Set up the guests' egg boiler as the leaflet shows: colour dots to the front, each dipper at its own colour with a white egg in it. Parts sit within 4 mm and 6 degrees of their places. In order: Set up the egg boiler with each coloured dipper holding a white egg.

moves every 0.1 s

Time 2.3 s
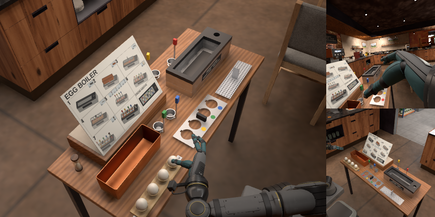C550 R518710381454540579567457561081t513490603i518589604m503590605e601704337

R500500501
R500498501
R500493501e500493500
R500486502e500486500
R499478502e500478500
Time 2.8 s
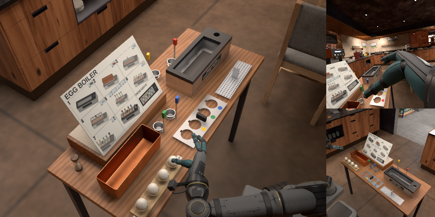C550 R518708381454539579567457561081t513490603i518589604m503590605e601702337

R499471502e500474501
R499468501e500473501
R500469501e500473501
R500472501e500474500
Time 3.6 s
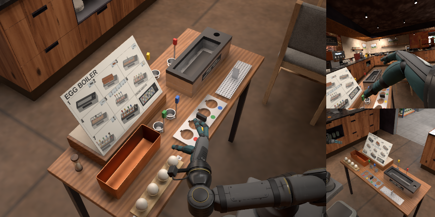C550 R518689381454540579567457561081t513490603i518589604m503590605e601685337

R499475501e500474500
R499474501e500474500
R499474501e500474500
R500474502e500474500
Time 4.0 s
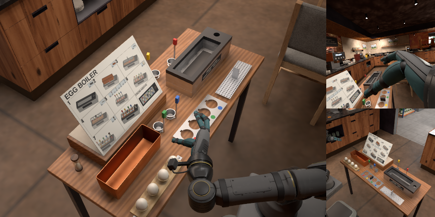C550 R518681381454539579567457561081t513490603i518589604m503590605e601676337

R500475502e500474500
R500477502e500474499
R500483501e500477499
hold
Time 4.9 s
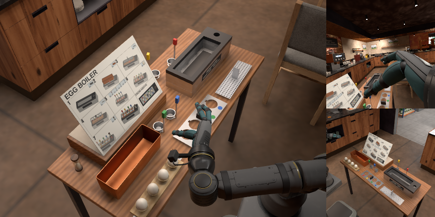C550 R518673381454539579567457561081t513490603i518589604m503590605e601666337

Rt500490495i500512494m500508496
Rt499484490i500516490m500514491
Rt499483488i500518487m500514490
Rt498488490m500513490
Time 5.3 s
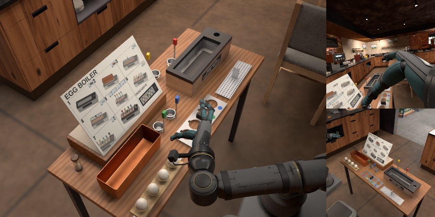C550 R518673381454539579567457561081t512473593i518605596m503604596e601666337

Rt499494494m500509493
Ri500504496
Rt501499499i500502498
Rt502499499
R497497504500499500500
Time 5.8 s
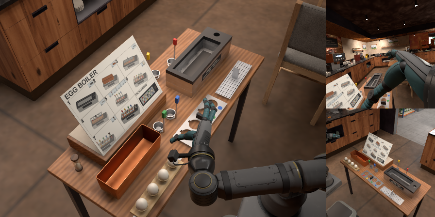C550 R518673381454539579567457561081t512469589i518610590m503611591e601666337

R493491507502496501500
R486483513504492502500e501496509
R478474519507488504500e501494515
R470467524510484504500e500492521
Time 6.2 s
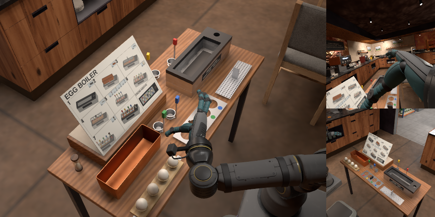C550 R513666385445534576562455564081t513469589i518610590m503611591e601665339

R462462528513479503500e498491526
R454461530517475500500e497490531
R446464531519472497500e494491535
R438473528522469493500e489492538
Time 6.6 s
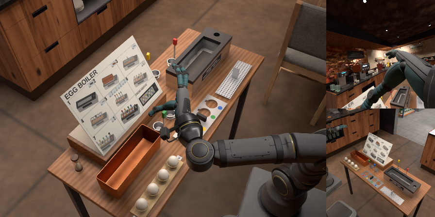C550 R497653394426522564543443570081t513469589i518610590m503611591e600662349

R431488523523467487500e485495539
R426510516525465480500e480498539
R424536509526464472500e476501538
R426562502524462467500e471504536
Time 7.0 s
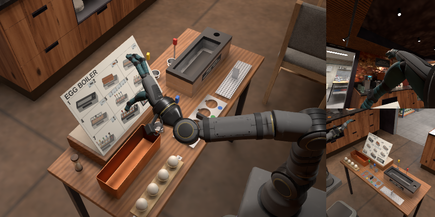C550 R473657399412528539500419559081t513469589i518610589m503611591e594661363

R430585496515460466500e466508533
R439604494502461464500e461512530
R453620496492466460500e457516526
R471632502488475455500e457518521
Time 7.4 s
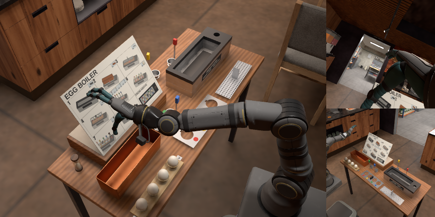C550 R453692396422562503445429545081t513469589i518610589m503611591e582664373

R492636510488485451500e458520515
R510631519492495450500e460521510
R523617527497503453500e465521505
R531597533502508458500e469520501
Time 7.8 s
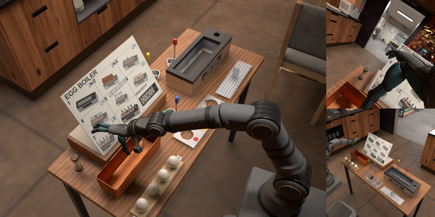C550 R457736402466594491415474546081t513469589i518610589m503611591e569671378

R533576534505510464500e475518498
R530555530506510471500e480514497
R524536523506508479500e485511497
R515520515505505488500e491506498
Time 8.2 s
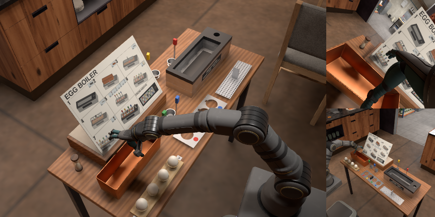C550 R468754411497600498416498554081t513469589i518610589m503611591e561676378

hold
R503502503501501498500
R501500501
hold
hold
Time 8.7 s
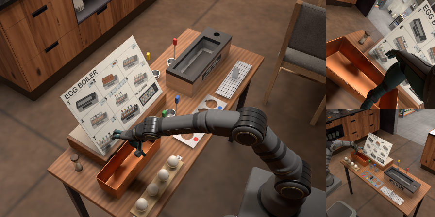C550 R469756412500600500417500555081t513469589i518610589m503611591e560677377

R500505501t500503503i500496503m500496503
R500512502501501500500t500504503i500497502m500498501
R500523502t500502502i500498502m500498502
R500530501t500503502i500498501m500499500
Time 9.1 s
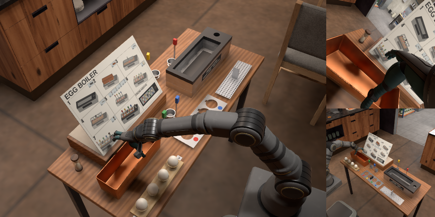C550 R469759413500600500417500556081t513471591i518607592m503608592e559678377

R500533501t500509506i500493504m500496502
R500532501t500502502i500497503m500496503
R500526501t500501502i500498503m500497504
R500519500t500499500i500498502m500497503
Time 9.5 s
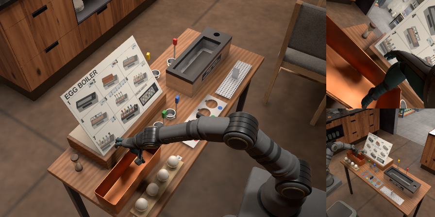C550 R469770413500600501417500556081t513476595i518604595m503605595e555682377

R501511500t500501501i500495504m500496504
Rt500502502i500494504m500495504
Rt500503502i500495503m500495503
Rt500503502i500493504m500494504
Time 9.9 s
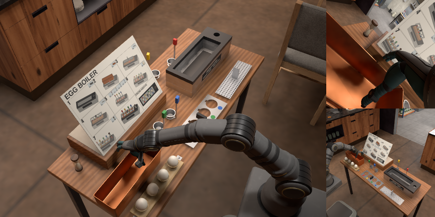C550 R469773413500600501417500556081t513477597i518598599m503600600e554683377

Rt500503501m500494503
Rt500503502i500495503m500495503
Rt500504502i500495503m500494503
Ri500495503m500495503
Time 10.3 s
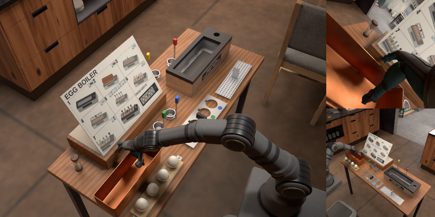C550 R469773413500600501417500556081t513482599i517592603m503593604e554683377

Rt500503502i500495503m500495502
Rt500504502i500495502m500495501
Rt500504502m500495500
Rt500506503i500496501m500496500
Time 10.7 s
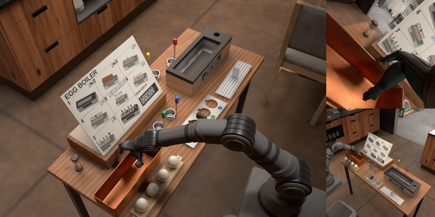C550 R469773413500600501417500556081t513486601i517586605m503587606e554683377

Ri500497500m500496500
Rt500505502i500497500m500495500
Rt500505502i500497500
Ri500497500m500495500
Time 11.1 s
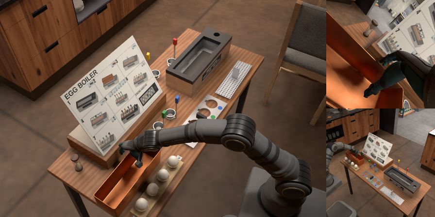C550 R469773413500600501417500556078t513491604i517581606m504581605e554683377

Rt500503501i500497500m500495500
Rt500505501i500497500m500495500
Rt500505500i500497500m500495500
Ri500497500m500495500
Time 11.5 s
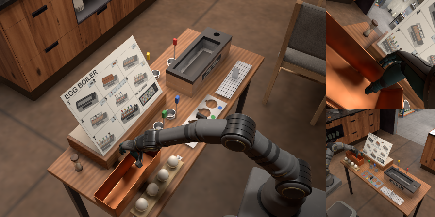C550 R469773413500600501417500556067t513497605i517578606m504576605e554683377

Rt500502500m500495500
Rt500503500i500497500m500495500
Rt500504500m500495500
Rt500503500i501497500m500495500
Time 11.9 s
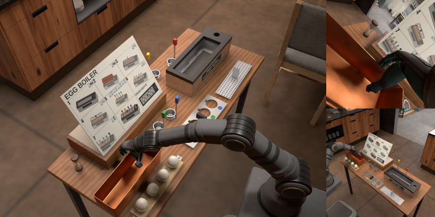C550 R469773413500600501417500556059t513501605i517574606m504569605e554683377

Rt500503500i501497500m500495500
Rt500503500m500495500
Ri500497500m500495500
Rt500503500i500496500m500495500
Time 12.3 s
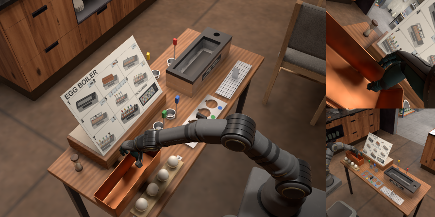C550 R469773413500600501417500556051t513504605i518571606m504563605e554683377

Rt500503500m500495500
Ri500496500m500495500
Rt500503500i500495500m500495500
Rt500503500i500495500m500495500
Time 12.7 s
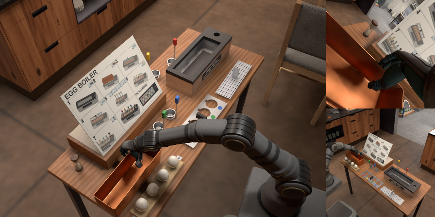C550 R469773413500600501417500556043t513507605i518566606m504558606e554683377

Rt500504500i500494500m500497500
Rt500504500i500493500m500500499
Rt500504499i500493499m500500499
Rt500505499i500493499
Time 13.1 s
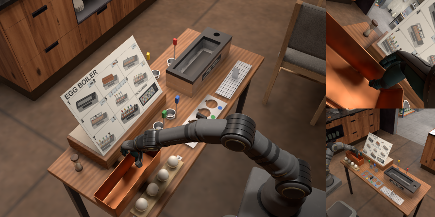C550 R469773413500600501417500556034t513511605i518558606m504557605e554683377

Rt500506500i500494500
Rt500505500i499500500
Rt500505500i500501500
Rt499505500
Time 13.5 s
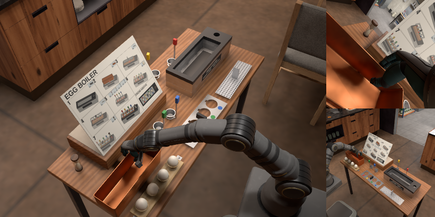C550 R469773413500600501417500556027t513518604i518557606m504557605e554683377

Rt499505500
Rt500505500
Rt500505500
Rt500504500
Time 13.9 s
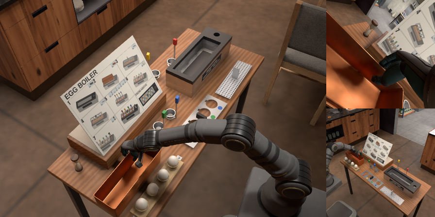C550 R469773413500600501417500556022t513523604i518557606m504557605e554683377

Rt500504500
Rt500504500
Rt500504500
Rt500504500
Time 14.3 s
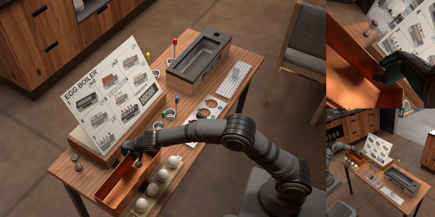C550 R469773413500600501417500556017t513528604i518557606m504557605e554683377

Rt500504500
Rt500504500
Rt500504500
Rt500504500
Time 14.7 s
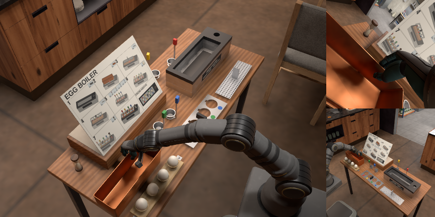C550 R469773413500600501417500556012t513532604i518557606m504557605e554683377

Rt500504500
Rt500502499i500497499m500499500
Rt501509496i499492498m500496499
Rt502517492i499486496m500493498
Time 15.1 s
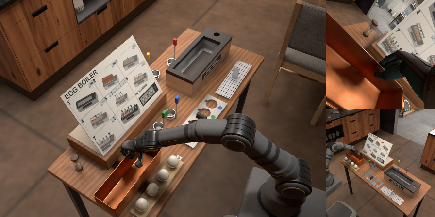C550 R469773413500600501417500556006t513537603i518556605m504556605e554683377

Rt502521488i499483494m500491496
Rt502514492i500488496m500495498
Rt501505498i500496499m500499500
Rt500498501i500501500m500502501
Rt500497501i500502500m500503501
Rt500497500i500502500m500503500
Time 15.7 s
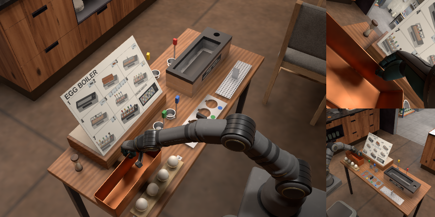C550 R469773413500600501417500556002t514540602i518554605m504555605e554683377

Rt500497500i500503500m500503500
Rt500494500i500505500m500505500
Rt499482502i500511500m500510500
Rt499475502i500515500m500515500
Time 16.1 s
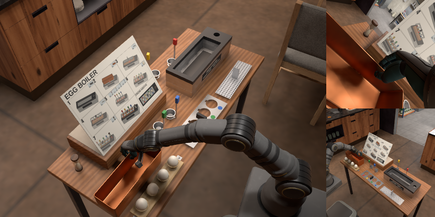C550 R469773413500600501417500556015t513533603i518560605m504561605e554683377

Rt499473502i500518500m500518500
R500499501t500475501i500519501m500518500
R500494501t500481501i500518499m500518500
R500488500t500480498i500517495m500518497
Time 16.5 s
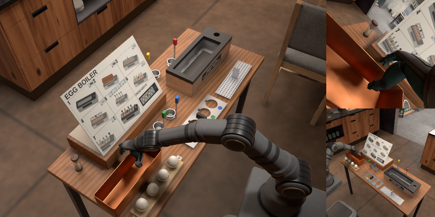C550 R469772413500600501417500556070t513502605i518585606m503583605e554683377

R500479495t500481494i500516491m500515494
R500472489t500481491i500519488m500518489
R501472476t500482490i500515489m500516489
R501474464t498488493i500511491m500512492
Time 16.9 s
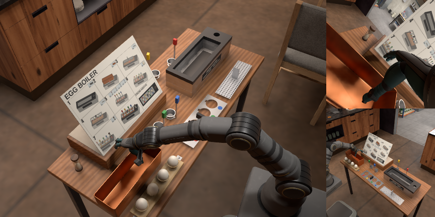C550 R469764410500600501417500556081t513479598i518604595m503604596e557679375

R502481460t500493495i500504497m500505497
R501486462499500500500t500497497i500501500m500499501
R501494472i500498501
R501500481
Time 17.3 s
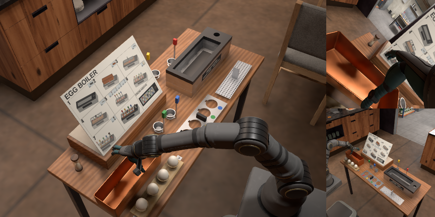C550 R469759397500600500417500556081t513472593i518608592m503608594e560676368

R501503491
hold
hold
hold
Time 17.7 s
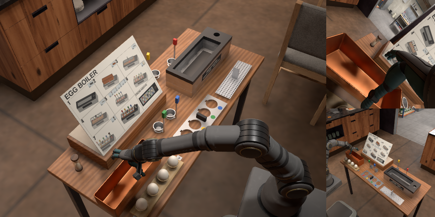C550 R469760395500600500417500556081t512472592i518606592m503607594e560676367

R500507500
R501515500
R501525500
R501530500t500502502i500500501m500497502
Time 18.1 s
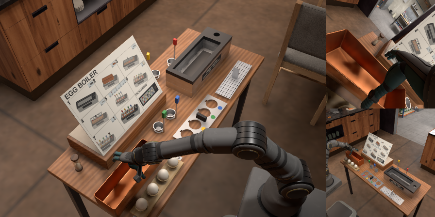C550 R469765394500600500417500556081t512472592i518606592m503607594e558677366

R501528501t500504504i500497503m500495504
R501523501t500504503m500495504
R501513501t500504502i500495504m500495504
Ri500495503m500494503
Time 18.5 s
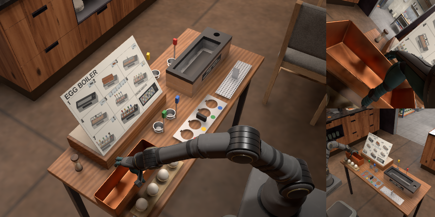C550 R469772394500600500417500556081t512476596i518602596m503601599e555680365

Rt500502501i500495503m500494503
R500500501i500495503m500495503
Rt500502502i500501500m500496503
Rt500503502i500502499m500501499
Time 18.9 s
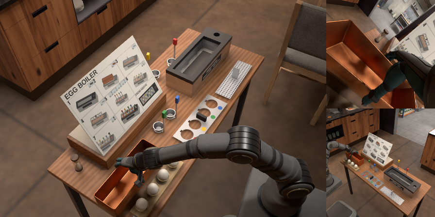C550 R469773394500600500417500556081t512479597i518600598m503596602e554680365

Rt500504503
Rt500504502
Rt500504502m500501500
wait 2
Rt500499500i500499501m500499500
Rt500506502i500493503m500496501
Rt501517504i500487505m500492502
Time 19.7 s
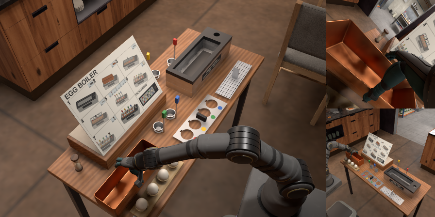C550 R469773394500600500417500556081t512484600i518600598m503598601e554680365

Rt501524505i500484505m500491502
R500500501m500491501
Rt500521504m500491502
R500500501500500500500
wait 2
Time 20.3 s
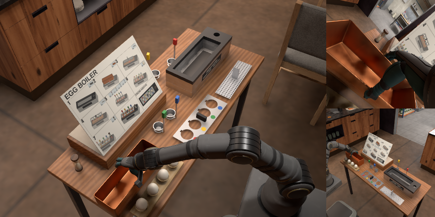C550 R469773394500600500417500556081t512488601i518596599m503596601e554680364

R500491501
R500481501
R500465501
R500450501
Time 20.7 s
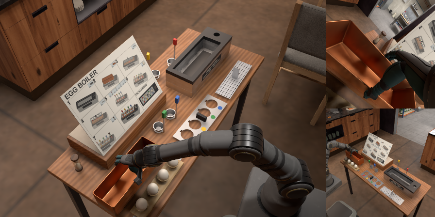C550 R469767395500600500417500556081t513488602i518596599m504595601e556679365

R501436500
R501429500
R501426500
R501428501
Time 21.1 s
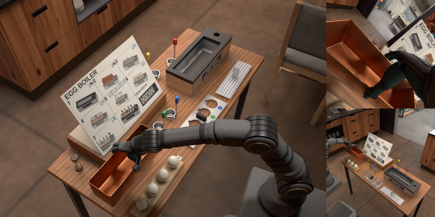C550 R469744394500600500417500556081t513489602i518596599m504596601e564672367

R500435500
R501444501
R500458500
R501470501
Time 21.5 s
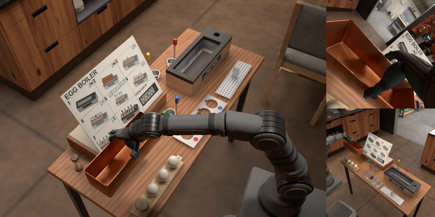C550 R470727394500600500417500556081t513489602i518596599m504596601e569669368

R501483501
hold
hold
R500497500
Rt498519503m500490501
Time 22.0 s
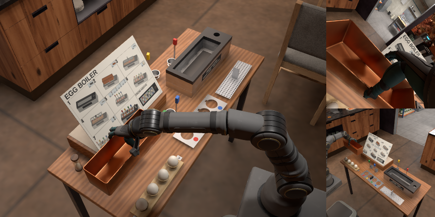C550 R470725394500600500417500556081t513489602i518596599m504596601e570669368

hold
B500497499
B500490497
B500479494
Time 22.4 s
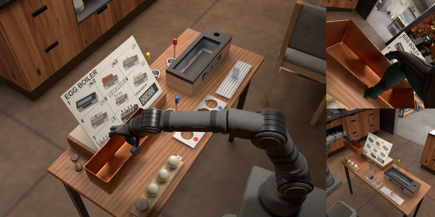C550 R470725397500600500418500557081t513489602i518596599m504596601e570669369

B499467491
B499456489
B499447486
B499440484
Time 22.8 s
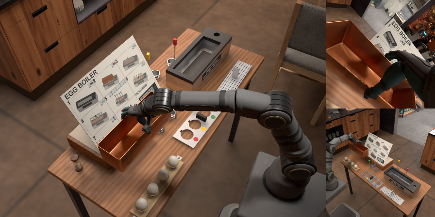C550 R480725419500600500420500559081t512489602i518596599m504596601e578669386

B498434482
B498430481
B498429481
B498430481
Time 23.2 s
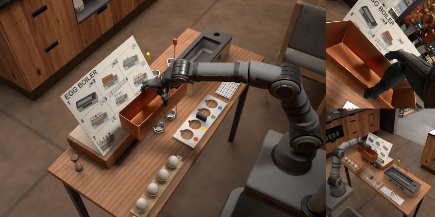C550 R496725451500600500423500564081t512489602i518596599m504596601e592669412

B498432482
B499437483
B499444485
R500498500 B499453487
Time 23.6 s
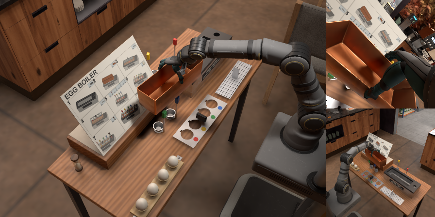C550 R512725479500600500426500567081t512489602i518596599m504596601e606669436

B499462489
B500473492
B500485496
hold
